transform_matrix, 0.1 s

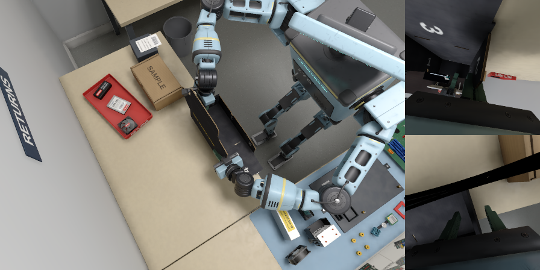R 516 -212 891, 10 -3 -99, -5 -100 3, 55. L 572 17 885, 1 -89 -46, 100 2 -1, 2. Base. Camera 789 270 1958, -18 -31 -94, -87 50 0
right matrix: 0.994 -0.053 0.098 0.516 -0.050 -0.998 -0.034 -0.212 0.099 0.029 -0.995 0.891; gripper: 0.055
left matrix: -0.013 1.000 0.012 0.572 0.459 0.016 -0.888 0.017 -0.888 -0.007 -0.459 0.885; gripper: 0.002
base: 0.000 0.000 0.000

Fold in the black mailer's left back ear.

right matrix: 0.994 -0.057 0.098 0.517 -0.054 -0.998 -0.035 -0.212 0.100 0.029 -0.995 0.867; gripper: 0.034
left matrix: -0.011 1.000 0.012 0.572 0.458 0.016 -0.889 0.017 -0.889 -0.004 -0.458 0.884; gripper: 0.000
